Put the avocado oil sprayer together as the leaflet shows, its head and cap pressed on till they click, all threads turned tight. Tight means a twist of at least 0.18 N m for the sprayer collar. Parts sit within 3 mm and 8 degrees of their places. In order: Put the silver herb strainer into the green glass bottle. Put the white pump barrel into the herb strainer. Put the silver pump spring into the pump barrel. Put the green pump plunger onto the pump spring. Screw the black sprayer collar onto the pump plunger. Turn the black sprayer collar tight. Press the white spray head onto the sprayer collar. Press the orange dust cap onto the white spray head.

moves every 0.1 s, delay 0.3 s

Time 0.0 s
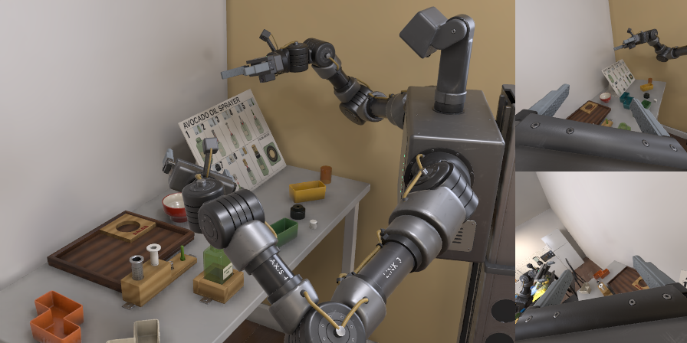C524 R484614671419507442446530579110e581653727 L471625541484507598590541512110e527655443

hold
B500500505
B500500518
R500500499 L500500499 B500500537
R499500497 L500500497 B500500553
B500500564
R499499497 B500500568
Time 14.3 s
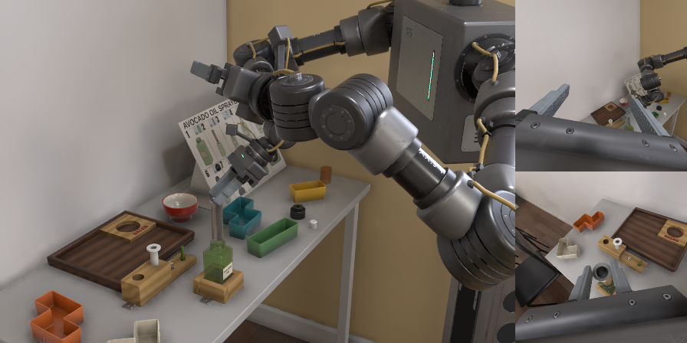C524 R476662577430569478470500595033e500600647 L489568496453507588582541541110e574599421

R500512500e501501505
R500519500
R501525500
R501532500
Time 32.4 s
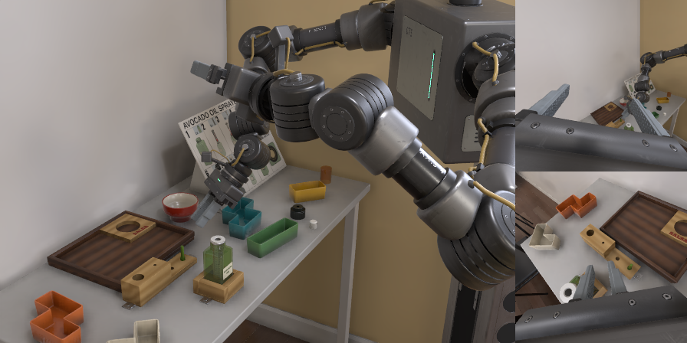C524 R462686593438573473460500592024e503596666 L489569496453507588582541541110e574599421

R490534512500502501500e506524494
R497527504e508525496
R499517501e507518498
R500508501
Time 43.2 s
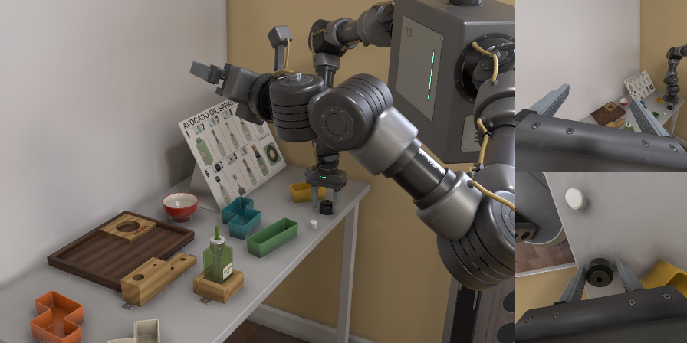C524 R552723681500600500412500548055e553600718 L489569496453507588582541541110e574599421

hold
R502500503500500500495
R503500506
R503500505500500500494
R501499502500500500494
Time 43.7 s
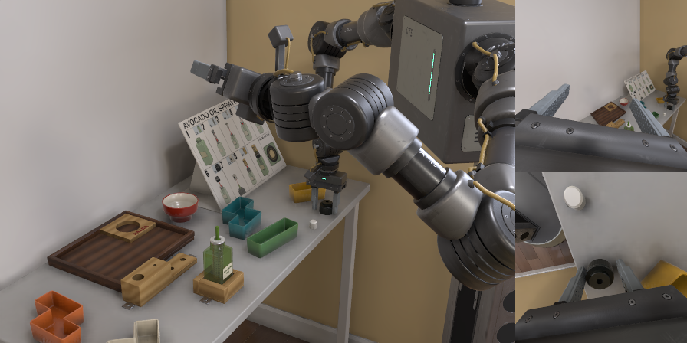C524 R552723681500600500412500548055e553600718 L489569496453507588582541541110e574599421

hold
R500500500500500500494
hold
hold
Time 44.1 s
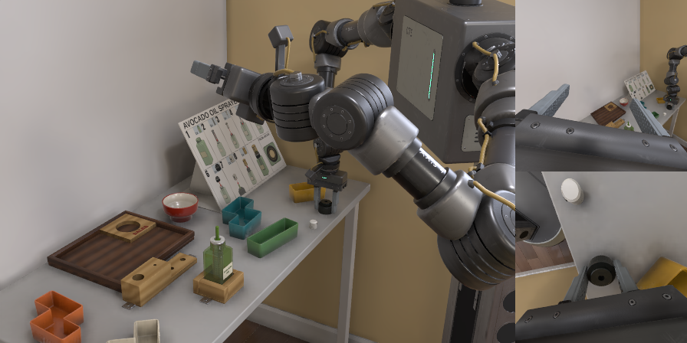C524 R553723683500600500412500548045e554600719 L489568496453507588582541541110e574599421

hold
R500485500500498500500
R498469498500497500500
R493455491500494500500
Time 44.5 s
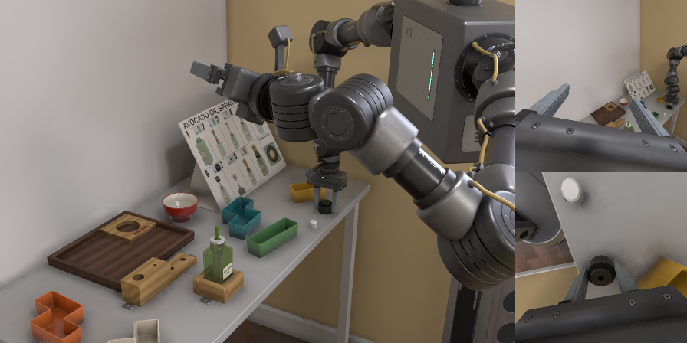C524 R553723683500600500412500548044e554600718 L489569496453507588582541541110e574599421

R488453483500490500500
R479457472500486500500
R472466464500484500500
R466477458500482499500
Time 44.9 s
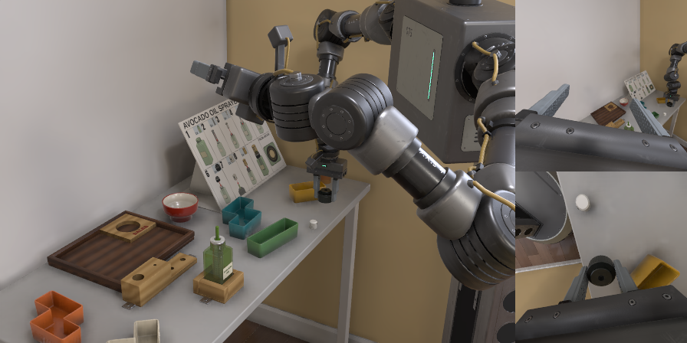C524 R551708679500600500408500540044e558591722 L489568496453507588582541541110e574599421

R464483455500481499500
R463487453501481500500
R465487454501482500500e443504460
R466487454500482500500
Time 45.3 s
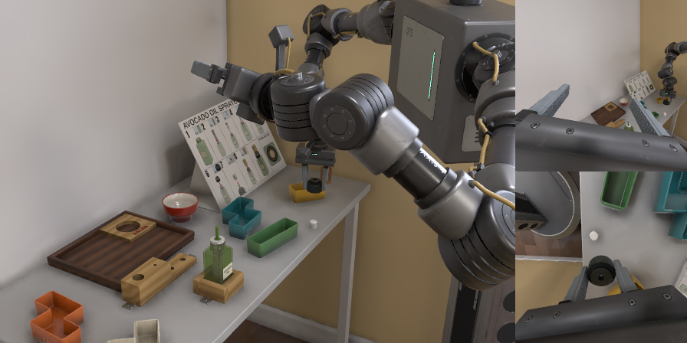C524 R539697664500600499401500517044e543592716 L489569496453507588582541541110e574599421

R466487455500482500500
R465487454500482500500
R464487454500482500500
R464487455500482500500
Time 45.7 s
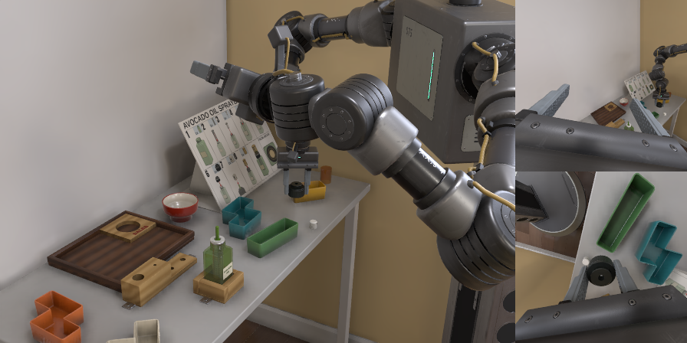C524 R525692645500600500400500492044e523593699 L489569496453507588582541541110e574599421

R465487455500482500500
R465487454500482500500e472489454
R466487454500482500500e475488453
R465486454500482501500e479488455
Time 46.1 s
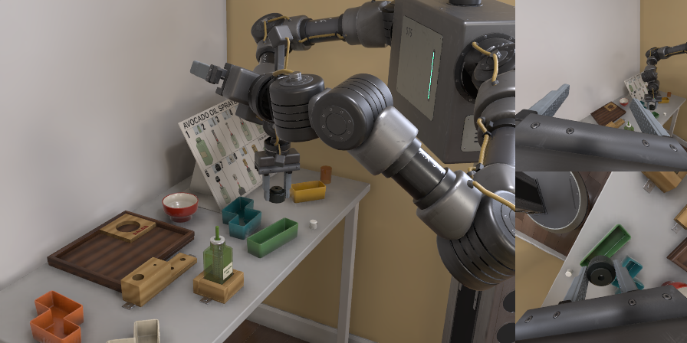C524 R510687627500600500406500467044e508590681 L489569496453507588582541541110e574599421

R465486455499482501500e482486454
R465487455500482500500e485488455
R465487455500482500500e488490454
R465487454500482500500e490489451
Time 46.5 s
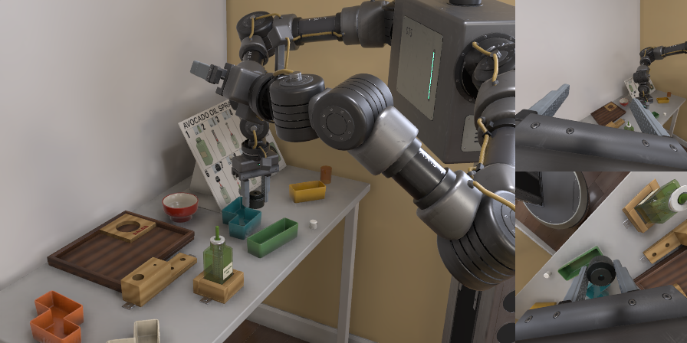C524 R496681608500600500417500444044e499585662 L489569496453507588582541541110e574599421

R466487456500482501500
R471489462500484501500
R475490468499487501500e497483461
R484494480500492500500e499486471
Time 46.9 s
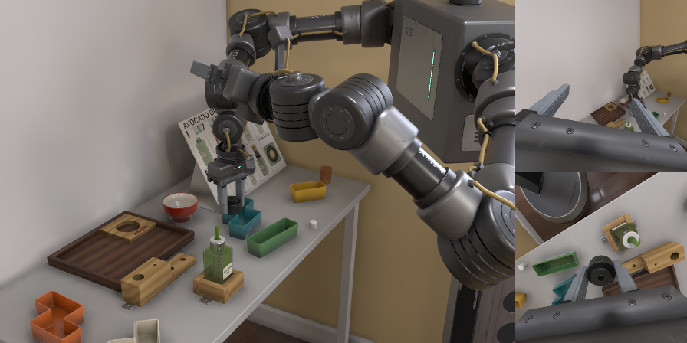C524 R484677592501600500432501427044e496582647 L489569496453507588582541541110e574599421

R490495488500495500500e500492482
Re500498493
hold
R500500500
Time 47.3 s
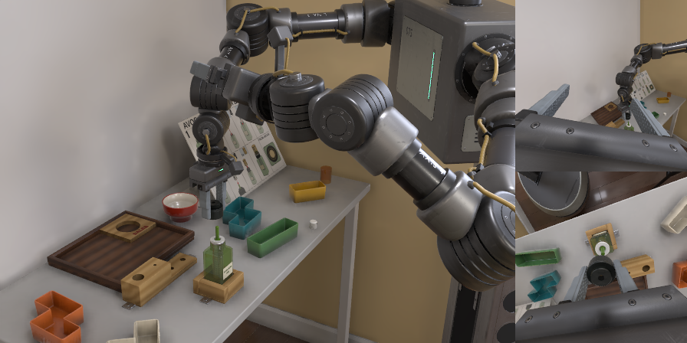C524 R475673580500600501445501417044e495576630 L489569496453507588582541541110e574599421

R500500500
hold
R502504499500498500500
R504510497500494500500
R507517496500490500500
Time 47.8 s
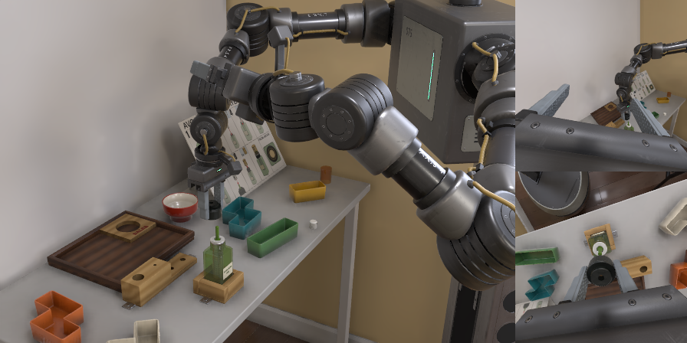C524 R475673580500600500445500416044e495576629 L489569496453507588582541541110e574599421

R508520495500488500500
R507521496499490500500
R504520497
R501518499500498501500
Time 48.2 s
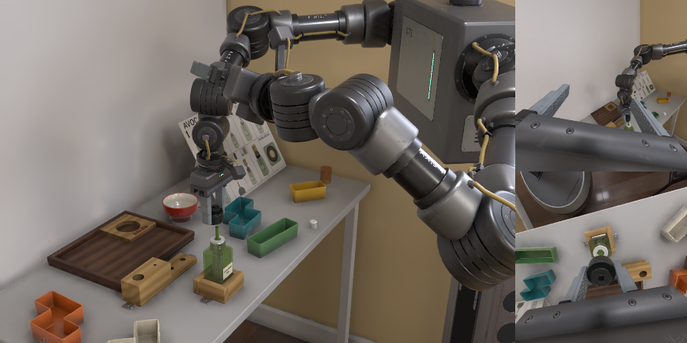C524 R476678578500600501454501411044e495579627 L489569496453507588582541541110e574599421

R500515500
R500512500
R500511500
R501511501
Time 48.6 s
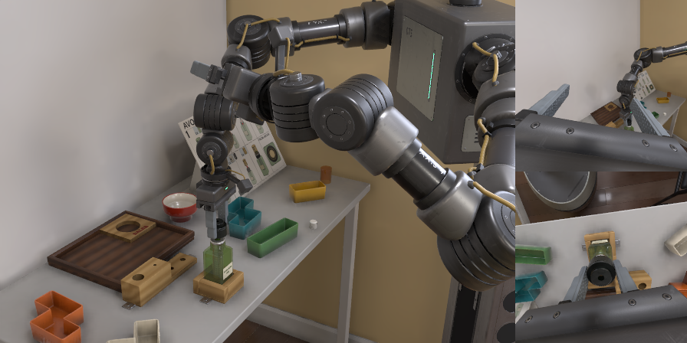C524 R478686577500600500460500408044e496584625 L489569496453507588582541541110e574599421

R500511501
R500509500
hold
R500503500
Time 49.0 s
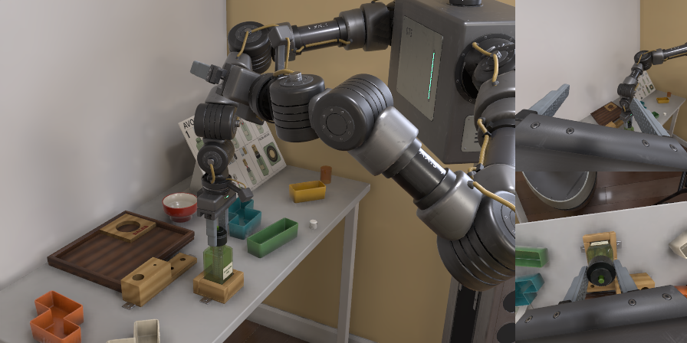C524 R478690577500600500460500408044e496586625 L489569496453507588582541541110e574599421

hold
hold
R500503500500522500500
R500503500500543500500
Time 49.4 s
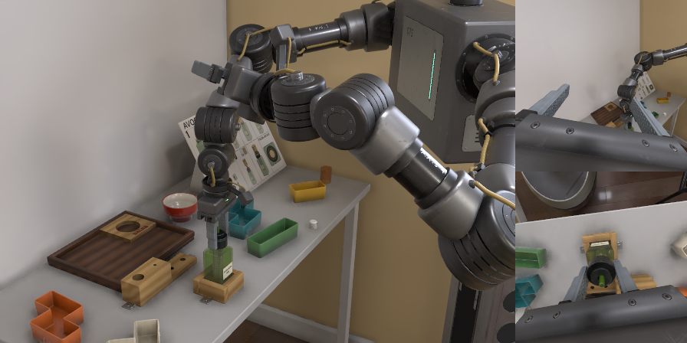C524 R478691577500600500460500408044e496587624 L489568496453507588582541541110e574599421

R500503500499555500500
R500503500499556500500
R500503500500556500500
R500503500500557500500
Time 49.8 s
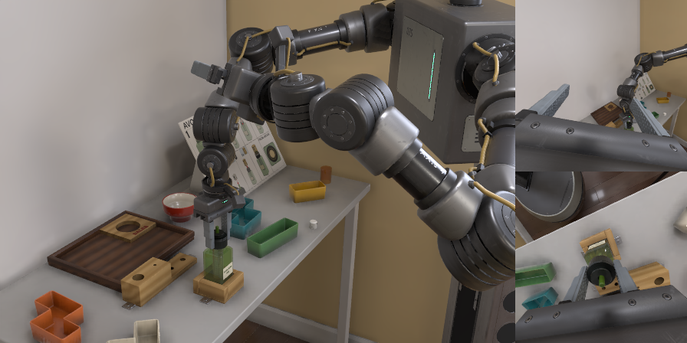C524 R478691577500600500423500436044e497591626 L489569496453507588582541541110e574599421

R500503500499557500500
R500503500499557500500
R500503500499556500500
R500503500500557500500e503508502
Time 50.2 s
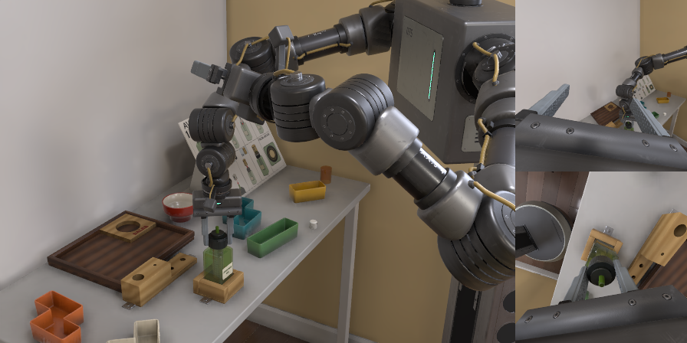C524 R478692577500600500400500499044e498595627 L489568496453507588582541541110e574599421

R501503500500557500500e502504502
R501503500500557500500e501502501
R501503500500558500500e500500500
R501503500499557500500
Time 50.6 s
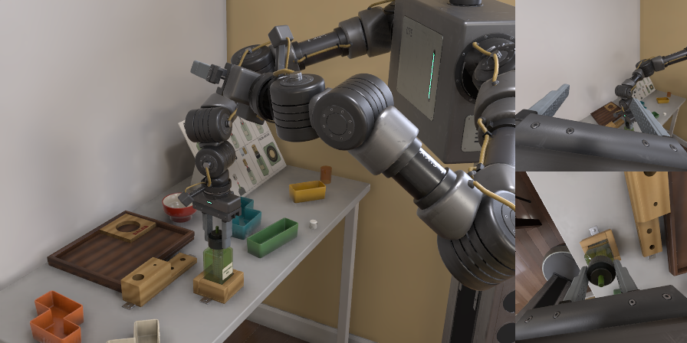C524 R478692577500600500434500575044e499600628 L489568496453507588582541541110e574599421

R501503500500557500500e501502501
R501503500500556500500e500500499
R501503500500556500500e500499500
R501503500500557500500e501503501
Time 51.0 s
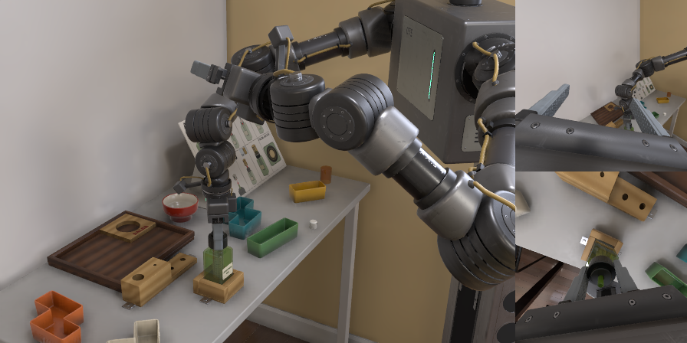C524 R478692577500600500497500600044e499600629 L489569496453507588582541541110e574599421

R501503500500557500500e501503501
R500503500500557500500e501501501
R500503500500557500500e501501500
R500503500500557500500e500500499
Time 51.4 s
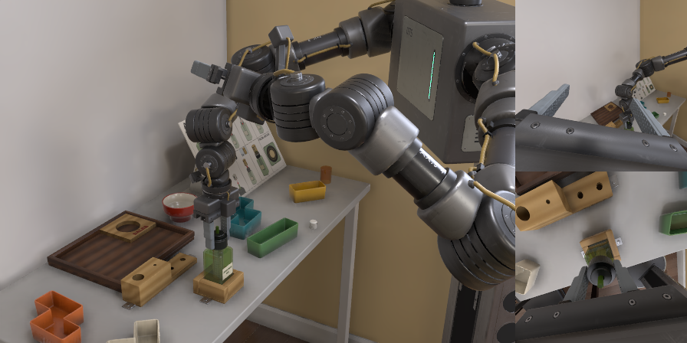C524 R478692577500600500574500567044e499600629 L489568496453507588582541541110e574599421

R500503499500556500500e500501498
R500503499500557500500e500501499
R500503499500557500500e501503499
R500503499500557500500e501503499
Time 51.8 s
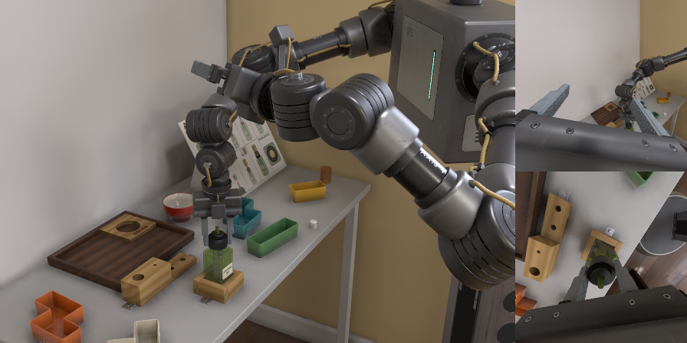C524 R478692578500600500600500505044e499600629 L489568496453507588582541541110e574599421

R500503500500557500500e501503500
R500503500500557500500e501502501
R500503500500556500500
R500503500500553500500
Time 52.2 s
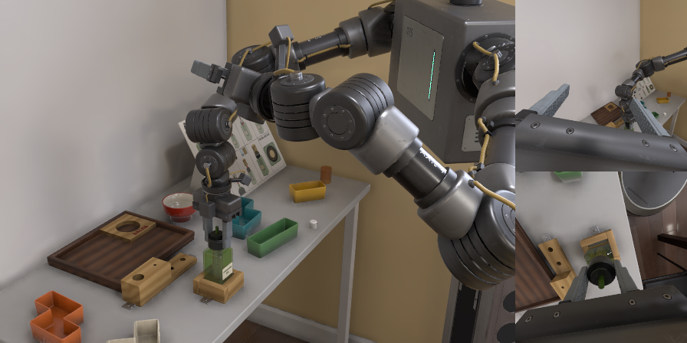C524 R478692577500600500574500433044e499600629 L489568496453507588582541541110e574599421

R500503500500535500500
R500503500500515500500
hold
R500502500500501500500
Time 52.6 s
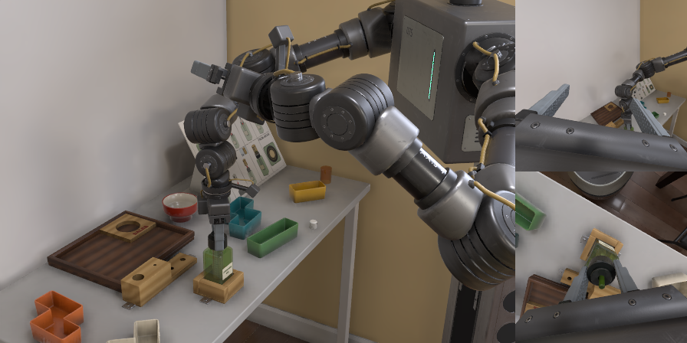C524 R478692577500600500511500401044e500602629 L489568496453507588582541541110e574599421

hold
hold
R500502500500500500511
hold
hold
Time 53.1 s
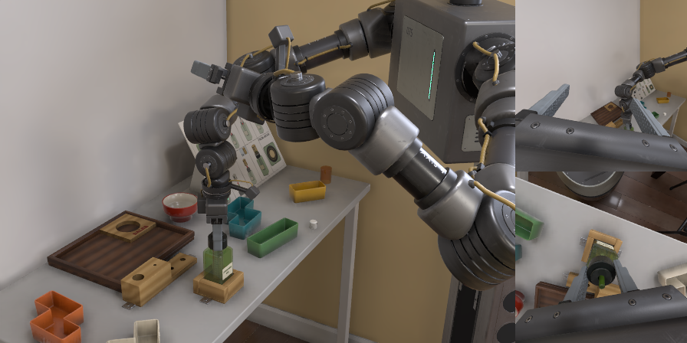C524 R478692577500600500504500400044e500603629 L489568496453507588582541541110e574599421

hold
R500500500500488500500
R500500501500467500500
R500499500500450500500e496486498
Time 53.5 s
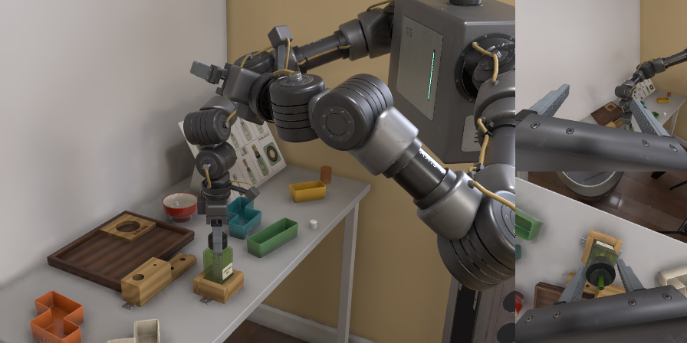C524 R478693577500600500504500400055e500604629 L489569496453507588582541541110e574599421

R500499500500443500500
R500499500500441500500
R500500500500441500500
R500500500500442500500e496484495
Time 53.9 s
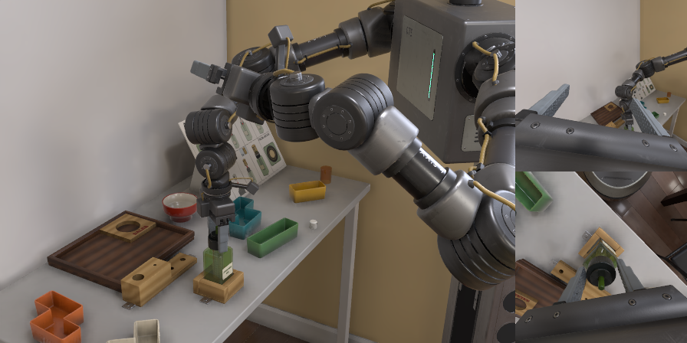C524 R478693577500600500559500419055e499599628 L489568496453507588582541541110e574599421

R500500500500442500500
R500499500500442500500
R500499500500442500500
R500500500500442500500
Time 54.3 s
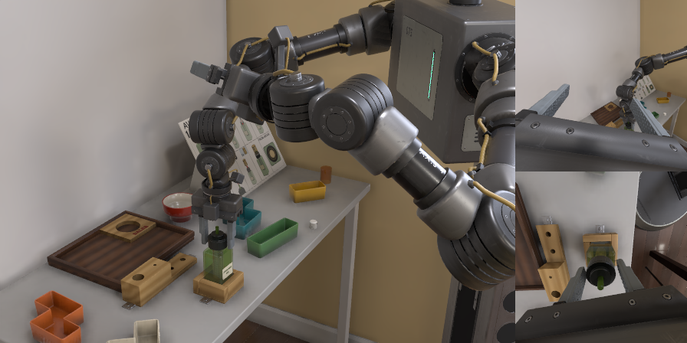C524 R478693577500600500599500487055e497594626 L489569496453507588582541541110e574599421

R500500500500443500500e498483491
R501500500500442500500
R500499500500442500500
R500499501500442500500e499491495
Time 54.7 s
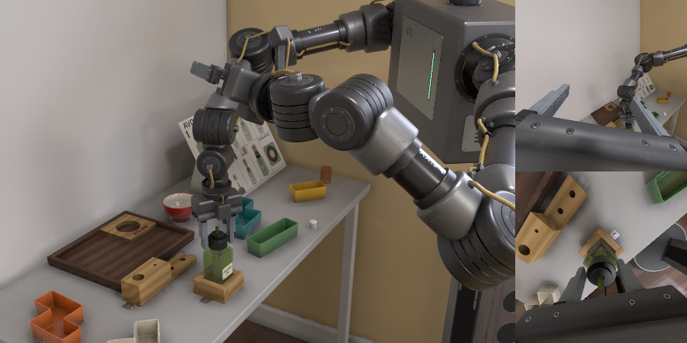C524 R478693577500600500578500563055e497588624 L489568496453507588582541541110e574599421

R500499500500443500500e500495498
R500500501500442500500e500498500
R500500500500442500500e500500499
R500500500500442500500e500501500
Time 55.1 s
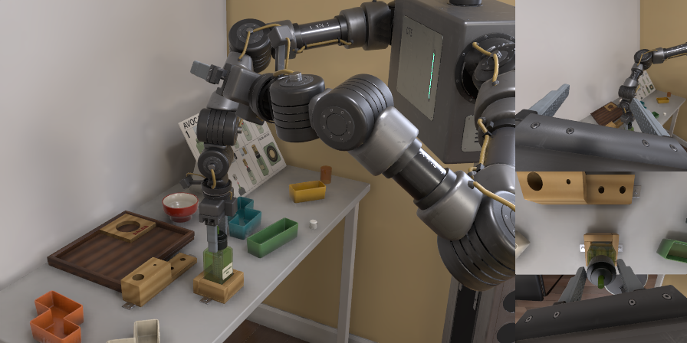C524 R478692577500600500509500600055e496583621 L489569496453507588582541541110e574599421

R500499500500442500500e500501501
R500500500500443500500e500500500
R500500500500442500500e500500500
R500500500500442500500e500501501
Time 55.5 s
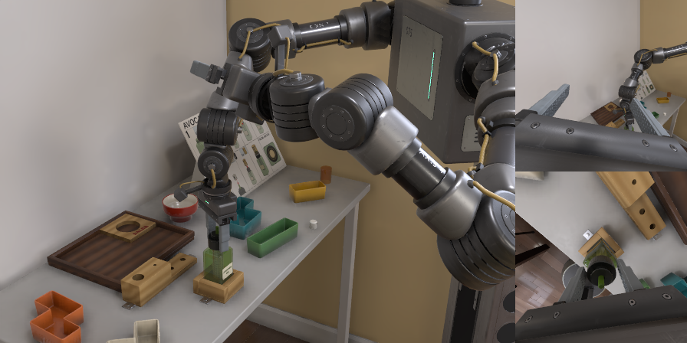C524 R478692577500600500434500575055e496583621 L489569496453507588582541541110e574599421

R500499501500442500500
R500499501500442500500e499498498
R500499500500441500500e500499500
R501500500500442499496e500500499
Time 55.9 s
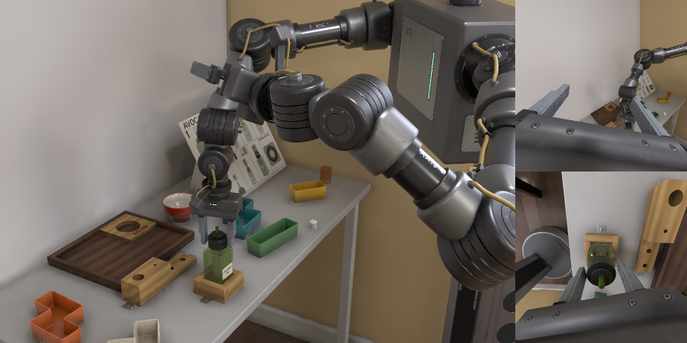C524 R478692577500600500400500506055e496583621 L489569496453507588582541541110e574599421

R500500500500442500500
R500500500500454500500
R500500500500475500500
R501500500
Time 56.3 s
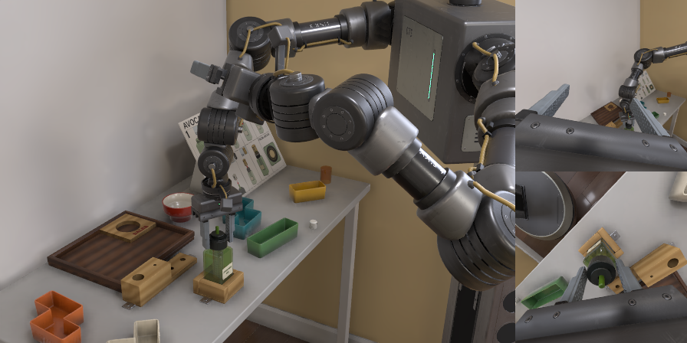C524 R478692577500600500427500432051e496582620 L489569496453507588582541541110e574599421

hold
R500500501500500500494
hold
hold
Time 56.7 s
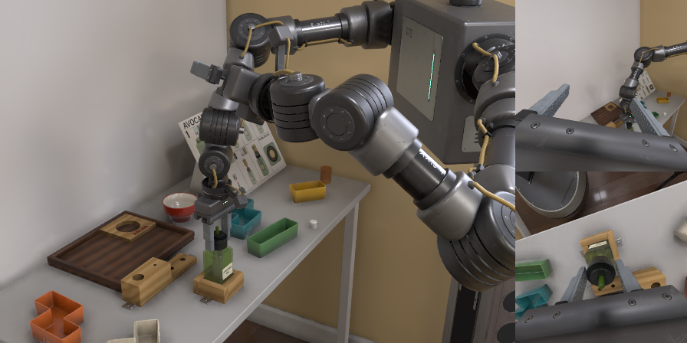C524 R478692577500600500444500417051e496580619 L489569496453507588582541541110e574599421

R500500500500501500494
hold
hold
hold
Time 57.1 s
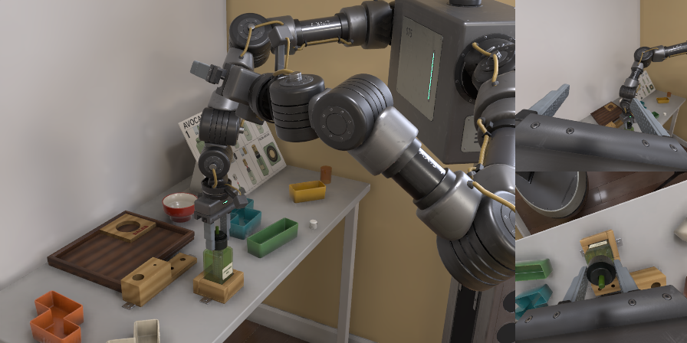C524 R478692577500600500444500417045e496580619 L489569496453507588582541541110e574599421

hold
R500500500500522500500
R500500500500544500500
R500500500500557500500
R500500500500558500500
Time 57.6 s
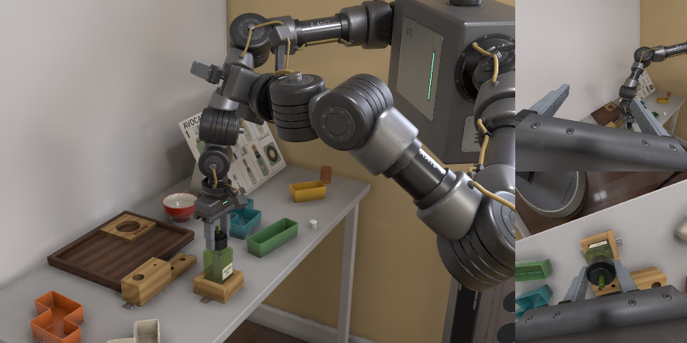C524 R478692577500600500442500418045e496580619 L489569496453507588582541541110e574599421

R500500500499557500500
R501500500500558500500
R500500500500558500500
R500501499500558500500
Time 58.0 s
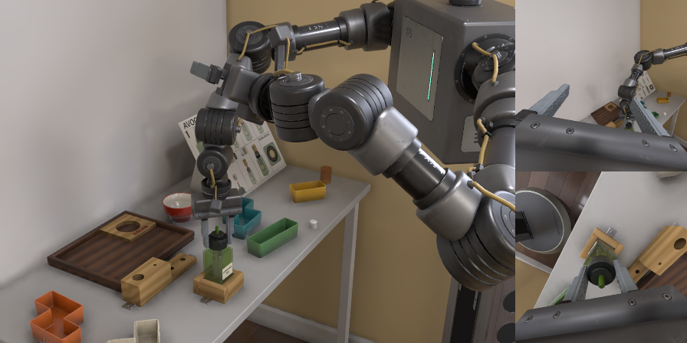C524 R478692577500600500400500492045e496587624 L489569496453507588582541541110e574599421

R500501500500558500500
R500501500500558500500
R500501500500558500500
R500501500500558500500
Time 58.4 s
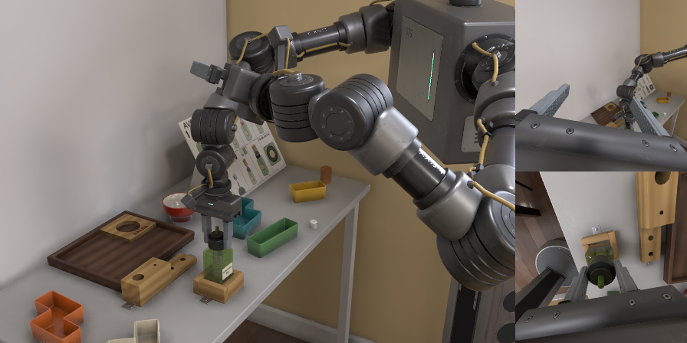C524 R478692577500600500425500566045e497593626 L489568496453507588582541541110e574599421

R500501500500558501500
R501501500500558501500e503510503
R500501500500558500500e501502500
R500501500500557500500e500500499
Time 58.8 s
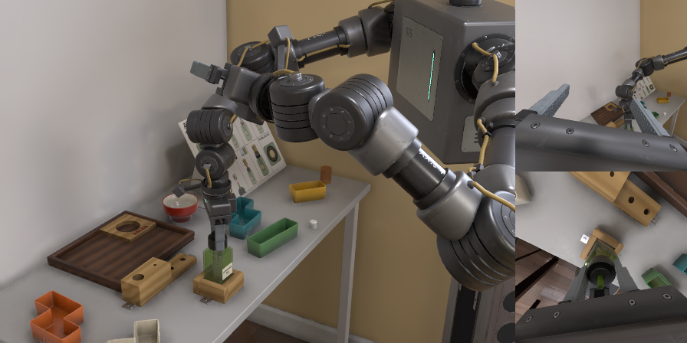C524 R478693577500600500496500600045e499599628 L489569496453507588582541541110e574599421

R500501500500558500500e501502501
R500501500500557500500e500500500
R500501500500558500500e500500499
R500501500500557500500e500500499
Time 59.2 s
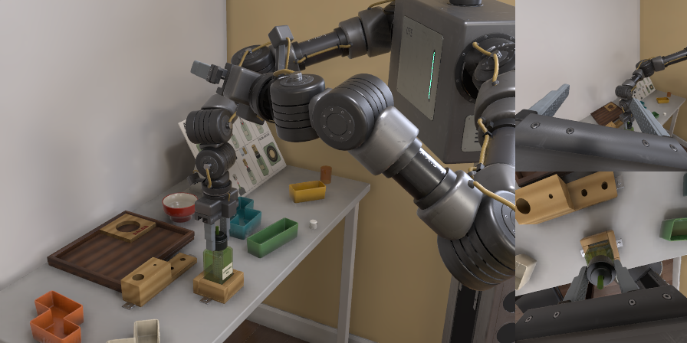C524 R478693577500600500569500572045e499600629 L489569496453507588582541541110e574599421

R500501500500559500500e500500499
R500502500500558500500e500501498
R500502500500559500500e500500499
R500502500500558500500e501502500
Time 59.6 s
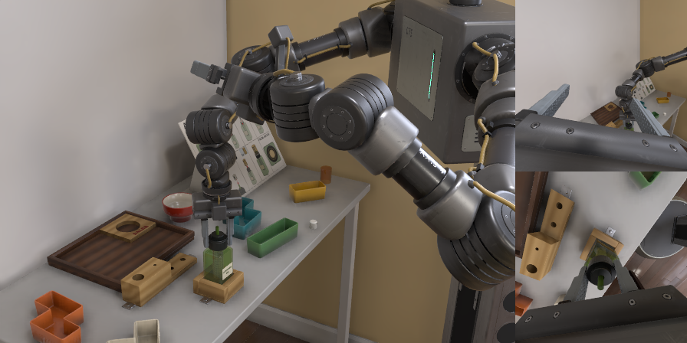C524 R478693577500600500600500501045e499600629 L489568496453507588582541541110e574599421

R500502500500558500500e501503500
R500502500500557500500e501504500
R500502500500558500500e500502498
R500502500500555500500
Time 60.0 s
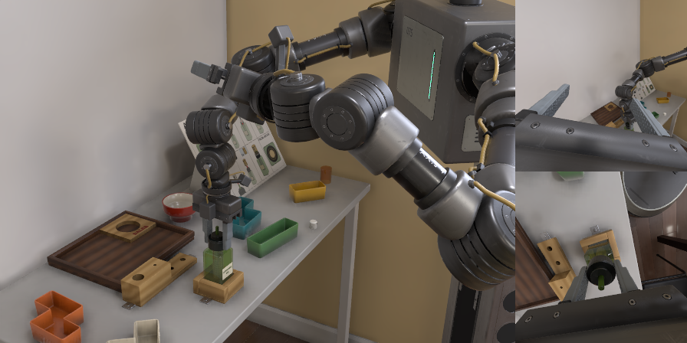C524 R478693577500600500569500428045e499601629 L489568496453507588582541541110e574599421

R500502500500536500500
R500502500500515500500
hold
hold
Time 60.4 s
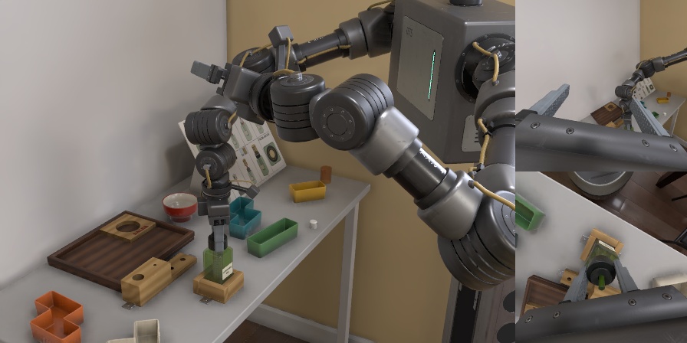C524 R478693577500600500507500400045e500602629 L489569496453507588582541541110e574599421

R500502500500500500510
hold
hold
hold
R500499500500496500500
